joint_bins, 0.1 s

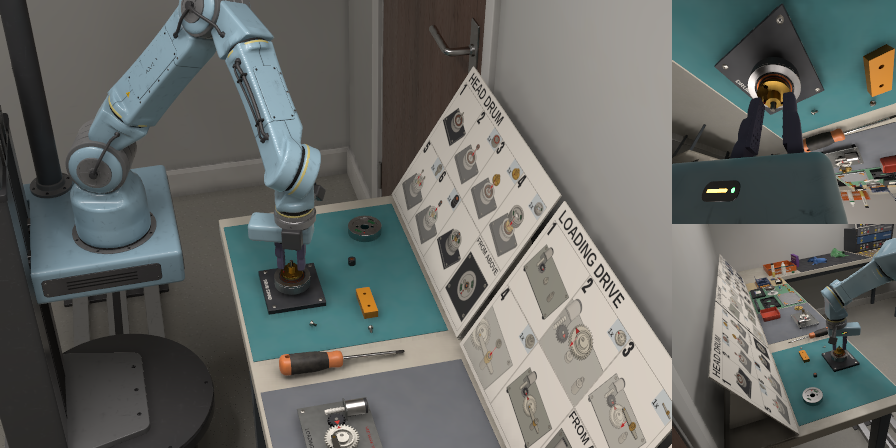R joints 17 34 -49 105 14 65 15, 363 -378 866, 1 0 -100, 93 -37 1, 23. Torso joints 381. Base. Camera 118 -1781 2006, 17 78 -60, 97 -23 -2

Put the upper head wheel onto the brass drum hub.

125 126 126 124 125 135 133 222 128 128 128 128
